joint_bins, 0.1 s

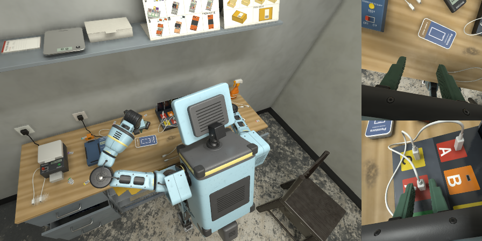R joints 109 22 -92 64 -56 55 117, 627 -19 864, 0 71 -71, 100 0 -1, 25. L joints 153 70 -94 119 103 -99 50, 434 339 1102, 25 0 -97, 0 -100 0, 55. Torso joints 384. Base. Camera -227 400 2036, 54 -30 -78, -41 -91 6

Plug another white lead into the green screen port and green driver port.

133 131 129 132 129 131 131 61 128 128 128 128 128 128 128 126 128 128 128 128
